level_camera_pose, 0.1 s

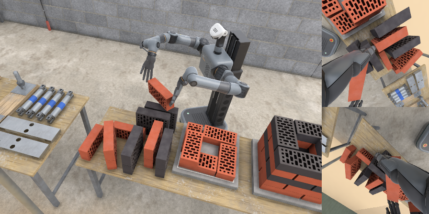R -71 991 1294, -22 10 -97, -1 99 11, 28, tips 58 103 74, 33 142 97, 6 153 101, -22 148 92. L 68 998 1089, -96 27 5, -27 -96 12, 28, tips 58 -103 74, 33 -143 97, 6 -153 101, -23 -150 89. Base. Camera 1455, 3 72 69, 100 -5 0
R482748574478510403499599511028t500500500i500500500m500500500r500500500 L517749522404527505473404512028t500500500i500500500m500500500r500500500 B500500500

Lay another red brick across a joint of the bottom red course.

R485745570475503403507600501028r504469526 L515747525402521502479402502028t500500499m500501500r504531528 B459500493
